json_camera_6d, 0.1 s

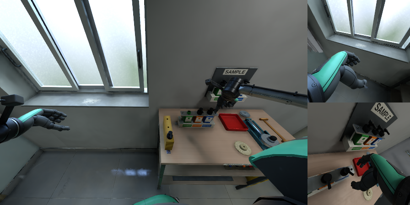R 384 32 607, -2 75 66, 74 -43 52, 56, tips 15 11 124, 24 82 125, 7 82 125, -10 40 66, -21 39 60. L -375 81 428, 41 38 83, 66 50 -56, 64, tips 15 -7 124, 21 -86 125, 4 -86 126, -12 -87 121, -28 -89 109. Base. Camera 599, 1 -76 -65
{"right": {"position": [0.384, 0.032, 0.607], "rotation": [-0.674, -0.493, 0.551, 0.739, -0.433, 0.516], "gripper": 0.056, "thumb": [0.015, 0.011, 0.124], "index": [0.024, 0.082, 0.125], "middle": [0.007, 0.082, 0.125], "ring": [-0.010, 0.040, 0.066], "little": [-0.021, 0.039, 0.060]}, "left": {"position": [-0.375, 0.081, 0.428], "rotation": [0.627, -0.778, 0.040, 0.661, 0.504, -0.557], "gripper": 0.064, "thumb": [0.015, -0.007, 0.124], "index": [0.021, -0.086, 0.125], "middle": [0.004, -0.086, 0.126], "ring": [-0.012, -0.087, 0.121], "little": [-0.028, -0.089, 0.109]}, "base": [0.000, 0.000, 0.000]}

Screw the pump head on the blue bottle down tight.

{"right": {"position": [0.381, 0.031, 0.610], "rotation": [-0.680, -0.489, 0.546, 0.733, -0.437, 0.522], "gripper": 0.054, "thumb": [0.015, 0.014, 0.124], "index": [0.024, 0.080, 0.125], "middle": [0.007, 0.080, 0.125], "ring": [-0.010, 0.040, 0.065], "little": [-0.021, 0.039, 0.060]}, "left": {"position": [-0.375, 0.081, 0.428], "rotation": [0.627, -0.778, 0.040, 0.661, 0.504, -0.556], "gripper": 0.064, "thumb": [0.015, -0.007, 0.124], "index": [0.021, -0.086, 0.125], "middle": [0.004, -0.086, 0.126], "ring": [-0.012, -0.086, 0.121], "little": [-0.027, -0.089, 0.110]}, "base": [0.000, 0.000, 0.000]}
